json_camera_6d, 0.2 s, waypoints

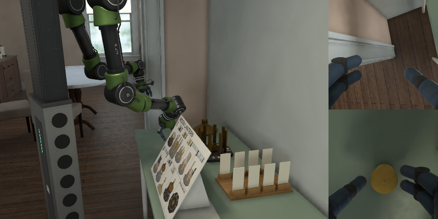R 30 161 1602, 14 85 51, 90 10 -42, 46, tips 0 -32 146, 12 32 147, -12 31 147. L -106 -72 2005, 34 72 61, -10 67 -73, 59, tips 0 38 145, 12 -38 146, -12 -38 146. Base. Camera 682, -2 -96 -29
{"right": {"position": [0.030, 0.161, 1.602], "rotation": [0.405, -0.524, 0.750, 0.903, 0.102, -0.416], "gripper": 0.046, "thumb": [0.000, -0.032, 0.146], "index": [0.012, 0.032, 0.147], "middle": [-0.012, 0.031, 0.147]}, "left": {"position": [-0.106, -0.072, 2.005], "rotation": [0.935, -0.188, -0.300, -0.100, 0.673, -0.733], "gripper": 0.059, "thumb": [0.000, 0.038, 0.145], "index": [0.012, -0.038, 0.146], "middle": [-0.012, -0.038, 0.146]}, "base": [0.000, 0.000, 0.000]}

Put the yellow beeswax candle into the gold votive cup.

{"right": {"position": [0.030, 0.177, 1.607], "rotation": [0.405, -0.524, 0.749, 0.903, 0.102, -0.417], "gripper": 0.036, "thumb": [0.000, -0.026, 0.146], "index": [0.012, 0.026, 0.147], "middle": [-0.012, 0.026, 0.147]}, "left": {"position": [-0.106, -0.072, 2.004], "rotation": [0.935, -0.187, -0.300, -0.100, 0.673, -0.733], "gripper": 0.059, "thumb": [0.000, 0.039, 0.145], "index": [0.012, -0.038, 0.147], "middle": [-0.012, -0.038, 0.147]}, "base": [0.000, 0.000, 0.000]}
